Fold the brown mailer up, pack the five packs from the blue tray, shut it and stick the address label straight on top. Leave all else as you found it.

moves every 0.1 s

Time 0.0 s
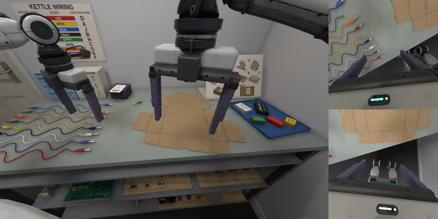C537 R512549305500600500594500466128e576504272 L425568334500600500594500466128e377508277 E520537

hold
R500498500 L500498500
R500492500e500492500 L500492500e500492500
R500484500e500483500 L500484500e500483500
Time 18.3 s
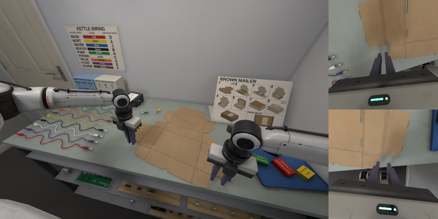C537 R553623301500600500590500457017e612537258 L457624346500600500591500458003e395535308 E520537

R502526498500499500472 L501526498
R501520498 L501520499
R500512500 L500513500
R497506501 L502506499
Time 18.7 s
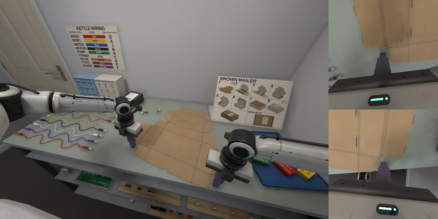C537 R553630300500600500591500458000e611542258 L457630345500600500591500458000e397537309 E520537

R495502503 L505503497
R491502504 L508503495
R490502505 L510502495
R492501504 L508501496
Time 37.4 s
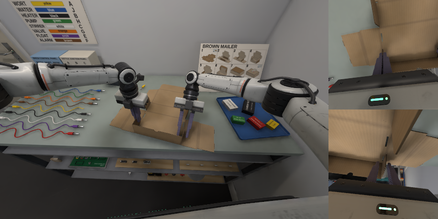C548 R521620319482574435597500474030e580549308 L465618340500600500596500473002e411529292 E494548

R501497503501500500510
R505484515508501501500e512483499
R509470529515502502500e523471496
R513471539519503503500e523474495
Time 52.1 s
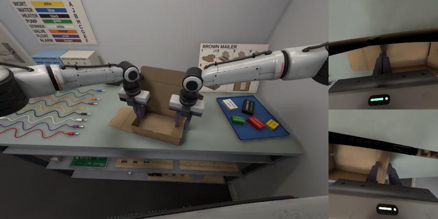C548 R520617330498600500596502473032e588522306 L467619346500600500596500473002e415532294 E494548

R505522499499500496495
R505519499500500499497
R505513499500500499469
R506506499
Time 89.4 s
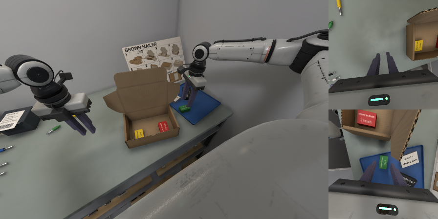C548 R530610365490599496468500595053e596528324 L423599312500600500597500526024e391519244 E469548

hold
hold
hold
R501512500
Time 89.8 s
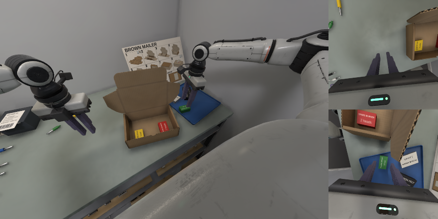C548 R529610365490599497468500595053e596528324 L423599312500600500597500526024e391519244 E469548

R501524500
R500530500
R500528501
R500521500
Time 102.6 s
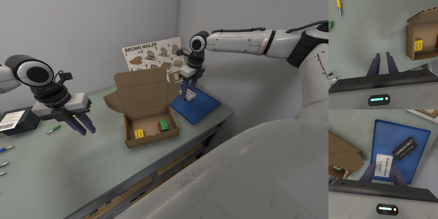C548 R532602370497600504577499564053e593524326 L423599312500600500597500526024e391519244 E469548

R515497447499507500500e533504478
R511497448499508500500
R496497454498508499500
R478498462498507499500
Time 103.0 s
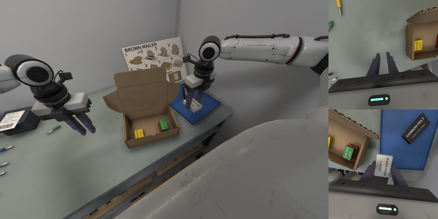C548 R533600349498600504584500554053e604526318 L423599312500600500597500526024e391519245 E469548

R461500474499507499500
R451500485499507500500
R447500490499507500500e453485526
R446500491499507501500e451485522
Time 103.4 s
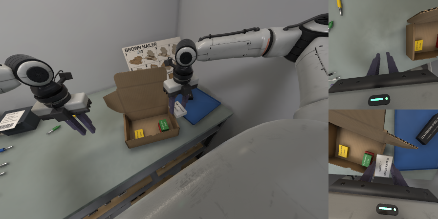C548 R512601342499600503589499545053e588521328 L423599312500600500597500526024e391519244 E469548

R446500491500507501500
R446500490500507501500
R446500491500507501500
R449503491500507501500
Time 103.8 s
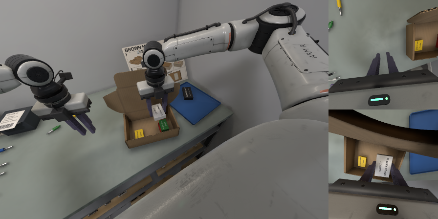C548 R489601338500600503594499535053e565518334 L423599312500600500597500526024e391519244 E469548

R461518493500506501500e459506505
R474534496500506501500e469511503
R488537499e482514502
R497533500e493515502
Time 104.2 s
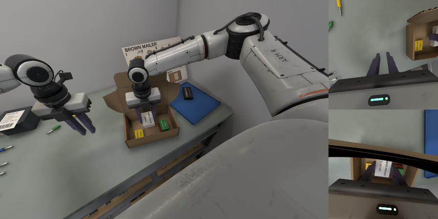C548 R479614336500600503596500528053e551522336 L423599312500600500597500526024e392519244 E469548

R501530500501500501500e497515502
R501529500
R500521501
R500513501500500500509
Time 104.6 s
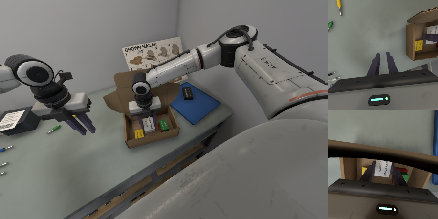C548 R479624336499600503596500528053e549528337 L423599312500600500597500526024e391519244 E469548

R501506500
hold
hold
R500496500
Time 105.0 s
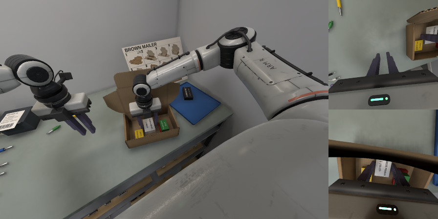C548 R479625336499600503596500528062e549529337 L423599312500600500597500526024e391519244 E469548

R500477499500501500500
R501456499500503500500
R507448500500503500500e516474497
R516452502500503500500e522476496
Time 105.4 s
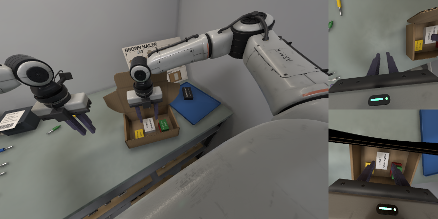C548 R481607336499600504597500525062e553521336 L423599312500600500597500526024e391519245 E469548

R532469506500503500500e535484495
R547487509499503500511
R554498510499503499500
R554500511500503499500
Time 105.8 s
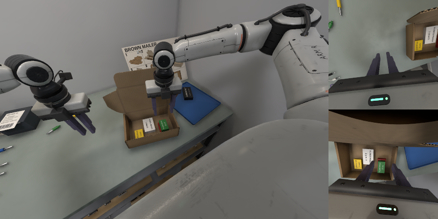C548 R501601340499600504598500520073e572518333 L423599312500600500597500526024e391519244 E469548

R554500511500503499500
R554500511500503499500e549508480
R554501511500503499500e546509477
R554500511500503499500e544512474
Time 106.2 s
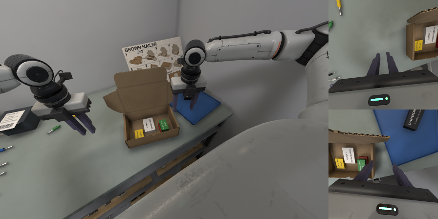C548 R525601345499600504599500516073e595522324 L423599312500600500597500526024e391519244 E469548

R554500511499503499500e541516472
R553500513500503499500e536516471
R549502518500503499500
R541503526500503499500
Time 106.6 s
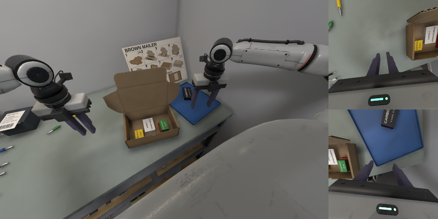C548 R547602352499600503599501511073e611529312 L423599312500600500597500526024e391519245 E469548

R521505538500503499500
R499507549500503499500
R487508553500503499500
R484508553501503500500e461488531
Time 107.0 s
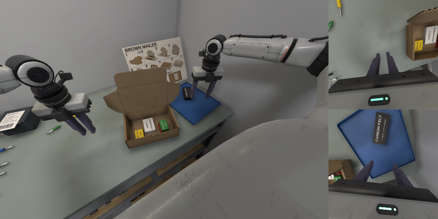C548 R547605373500600502600500507073e604528318 L423600312500600500597500526024e392519244 E469548

R483508553501503500500e457489529
R483507554502503500500
R483509553502503500500
R484508550501503500500
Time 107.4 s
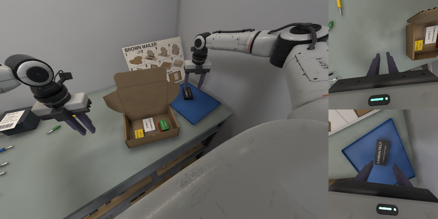C548 R541608395500600502600500502073e584526330 L423599312500600500597500526024e391519244 E469548

R488505532
hold
R498500502
hold
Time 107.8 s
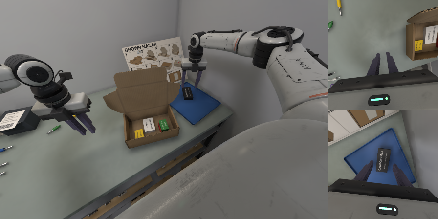C548 R539609401500600503600500502073e574528334 L423599312500600500597500526024e391519245 E469548

R499502501
R499512501501499500500
R499524501
R500531501500499500500
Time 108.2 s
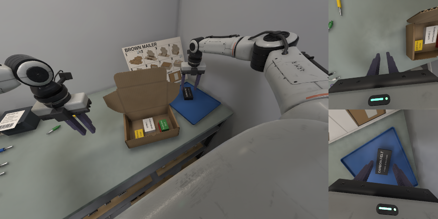C548 R539616401500600504600500503073e574531334 L423599312500600500597500526024e391519245 E469548

R500531501
R499523500
R499514500e495503502
R500507500e497500501
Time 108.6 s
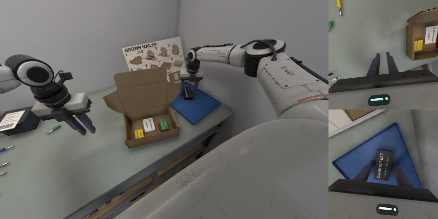C548 R539626401500600503600500503073e571535335 L423599312500600500597500526024e391519244 E469548

hold
hold
R500500500500500500497
R500500500
hold
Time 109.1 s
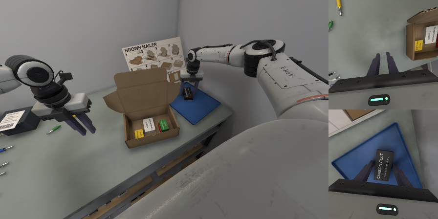C548 R539626401500600504600500503073e571535335 L423599312500600500597500526024e391519244 E469548

hold
R500500500500500500497
hold
R500500500500500500497
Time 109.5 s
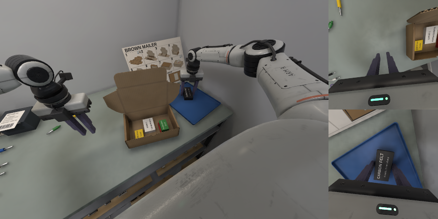C548 R539626401500600504600500503067e571535335 L423599312500600500597500526024e391519244 E469548

hold
R500500500500500500497
hold
R500500500500500500497
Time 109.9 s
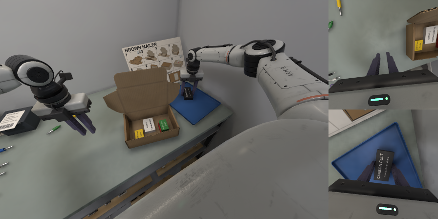C548 R539626401500600504600500503061e571535335 L423599312500600500597500526024e391519244 E469548

hold
R500500500500500500497
hold
R500500500500500500497
hold
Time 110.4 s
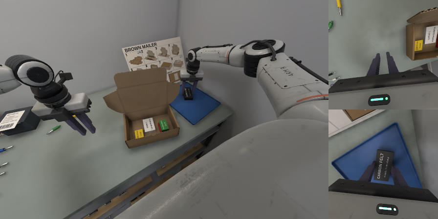C548 R539626401500600504600500503055e571535335 L423599312500600500597500526024e391519244 E469548

R500498500
R500482500
R499463499
R496454496
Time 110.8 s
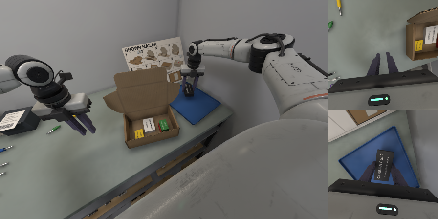C548 R538615401500600504600500503055e573532335 L423599312500600500597500526024e391519244 E469548

R494457492
R496473494
R498490498
hold
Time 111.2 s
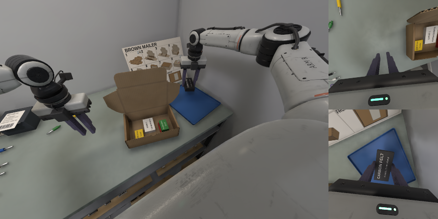C548 R537605399500600504600500503055e576527333 L423599312500600500597500526024e391519244 E469548

hold
R495500477500498500500e516492494
R491499456500497500500
R489497447500497500500
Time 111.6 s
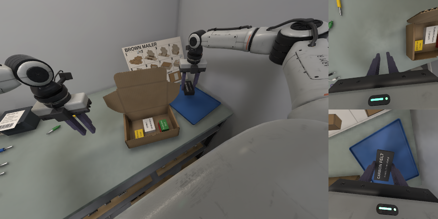C548 R534605387500600504600500506055e583524331 L423599312500600500597500526024e391519245 E469548

R489497447499497500500
R489499448499496500500
R488499448499496500500
R488498447499497500500e515498491
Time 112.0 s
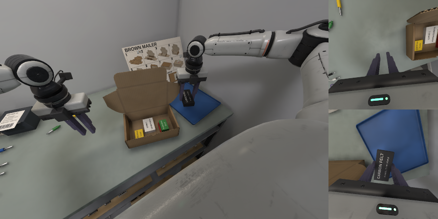C548 R530604367500600504599499511055e593524326 L423599312500600500597500526024e391519244 E469548

R488497447499497500500e513498492
R488498448499497500500e507498495
R487498449499497500500e503499498
R481498453499497500500e492495504
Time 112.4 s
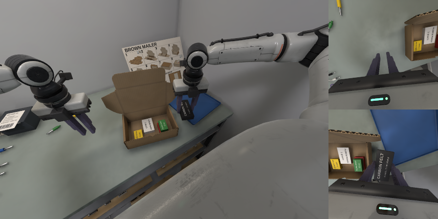C548 R524603342500600504599499516055e596523323 L423599312500600500597500526024e391519244 E469548

R473498460499496500500e481490510
R460497478499496500500
R451497494499497500500
R446497502499497501500
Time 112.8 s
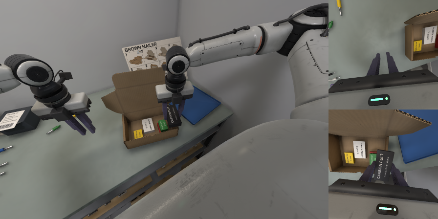C548 R506602334500600504598499521055e582518330 L423599312500600500597500526024e391519244 E469548

R447497504499497501500
R447498504500497501500e448494510
R449501504500496501500
R460516503500496501500
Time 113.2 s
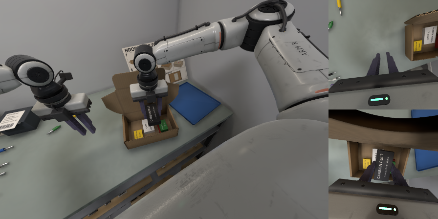C548 R483603336500600503597499526055e559516335 L423600312500600500597500526024e392519245 E469548

R475532502500497501500
R489539502
R497536501e491516502 L500499499500501500512
R500526501 L498496495503507499500
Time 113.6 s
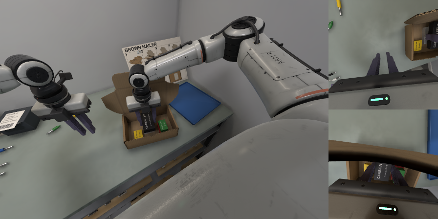C548 R479618336500600503596500528055e549523336 L423599311500600501597500524024e391519244 E469548

R500514500501499501511 L496492492505513498500
R500506500 L495490490506516498500
R501500500500499500500 L495490490506517498500
R501492500501493502500 L495490490506517497500
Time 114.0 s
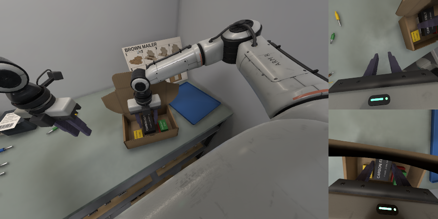C548 R479619336499600504595500530066e549525336 L421595307505599509600495500036e385519235 E469548

R500484500501486504500 L494490490505517497500e488499477
R501480499502482504500 L494490489505517498500
R501480499502481504500 L495490490506516498500
R501480499502482504500 L495491490506516497500
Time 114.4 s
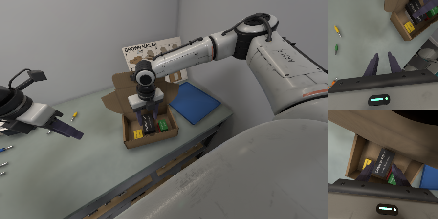C548 R479611336491599505584505554066e556522336 L418590302511598516596493474036e380519225 E469548

R501480499501482504497 L495491489505516497500
R503481498501482504500e519492497 L495490490505517498500
R506482497502482505500 L495491490506517498500
R509483495502482505500 L495491490506516497500
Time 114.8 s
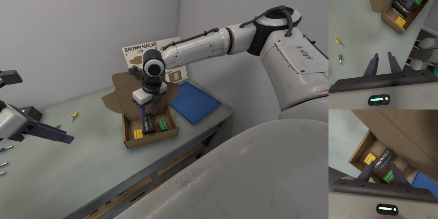C548 R481602334482598504565509575063e565519335 L416586298520596521586493450036e376521215 E469548

R510484495501482504500 L495490489505516497500
R512487495501482504497 L495490490505517498500e496502482
R514488494502482504500 L495491490506517498500e497501483
R515489493502482504497 L495490490506516498500
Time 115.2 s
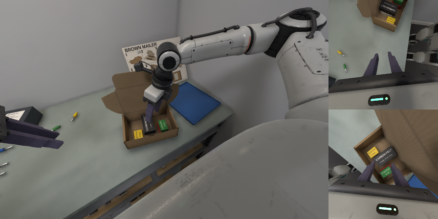C548 R486597332475597501541510591057e576520332 L414582293528593523571496430036e374523206 E469548

R515490493501482504500 L494490490506516497500
R516490494501482504497 L494491490505517497500
R516490495501482504500 L495491491505516498500
R515488498502482504497 L498494494503509499500
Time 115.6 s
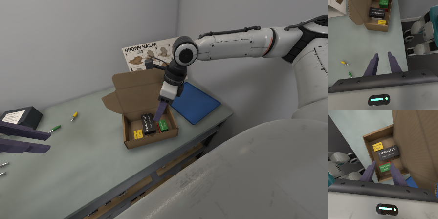C548 R493592329469595495514510598051e588522328 L412578289537590523553500415036e374526201 E469548

R514487500502482504500 L499498498501503500500
R511487505501482504497
R508486509501482504500 L500501500500500500500
R505486512501482504497
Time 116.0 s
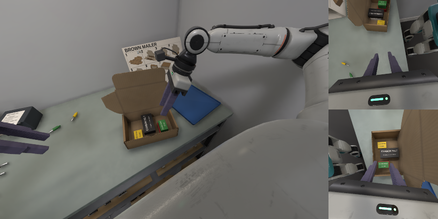C548 R498586332465593489487507599045e595524325 L412578289537590523552500414036e374526200 E469548

R503487514502482505500
R502488515502482505497e497498501
R501488516502482504500e494496503
R500488516502481504497e493497504
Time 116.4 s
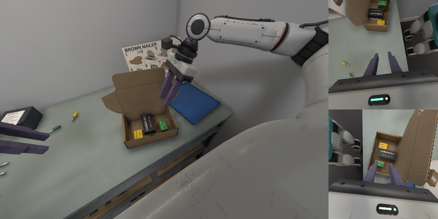C548 R498580339463591481460503591039e594524325 L412578289537590523552500414036e374526200 E469548

R500489514502483504500
R500493509501490503497
R500498503501496501500
hold
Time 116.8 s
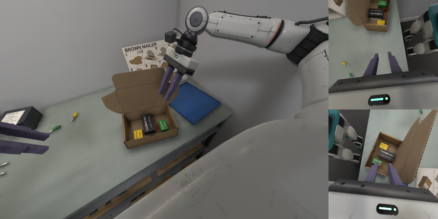C548 R499578342463590477448500585036e592523326 L412578289537590523552500414036e374526200 E469548

hold
R500500500500501500500 B499500499
B495500490
B489500473
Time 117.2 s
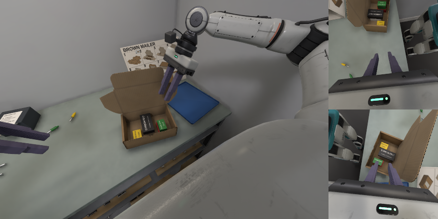C548 R499578342463590477448500586036e591523327 L412578289538590523552500414036e374526199 E469548

L502499500 B482501456
R502499500 B476501444
B474501440
L500500500 B477501444
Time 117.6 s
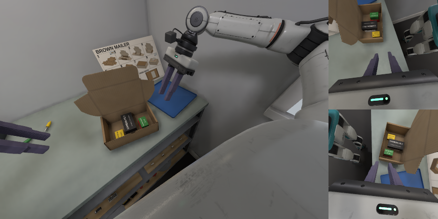C548 R499578342462590477448500586036e589523329 L412578289537590523552500414036e373526199 E469548

R500500500 B482501455
B489501472
hold
R497500500 L498500499
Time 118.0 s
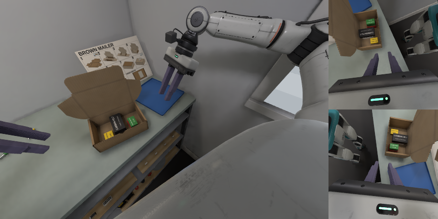C548 R499578342462590478448500586036e592523326 L412578289537590523552500414036e374526201 E469548

hold
L500500500
hold
hold
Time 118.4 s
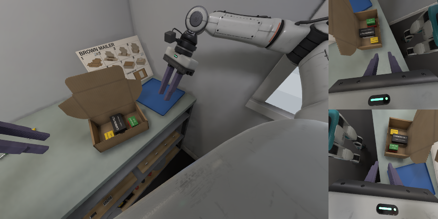C548 R498578342462590477448500586036e592523326 L412578289537590523552500414036e374526200 E469548

hold
E504499
E522498
E553497
E587495
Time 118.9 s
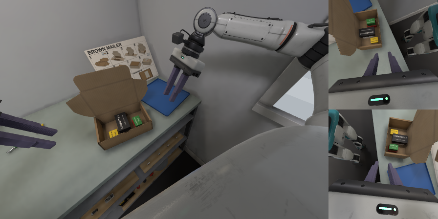C548 R507578342461590481456500590036e599523318 L417578296539590520544500410036e371526211 E474548

E615493
E630492
E629492
E612494
